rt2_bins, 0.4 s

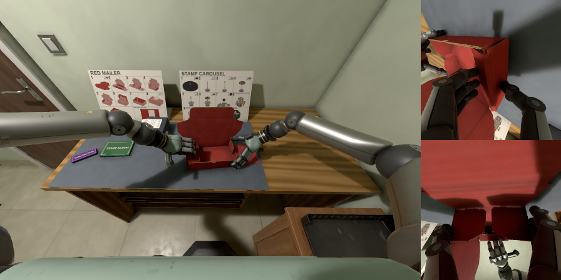R 557 -111 48, -5 78 -62, -99 -10 -4, 126, tips 0 -83 141, 23 76 146, 0 76 146, -23 78 144. L 532 105 86, 29 -52 -80, 5 85 -53, 36, tips 0 26 145, 23 -29 147, 0 -28 146, -23 -31 146. Base. Head 0 48. Camera 134 0 610, 67 0 -75, 0 -100 0

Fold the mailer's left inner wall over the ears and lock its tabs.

0 128 128 128 128 128 128 0 128 128 128 128 128 128 128 128 128 128 128 128 127 129 131 117 121 127 182 128 128 128 128 128 128 128 128 128 128 127 128 128 128 128 128 128
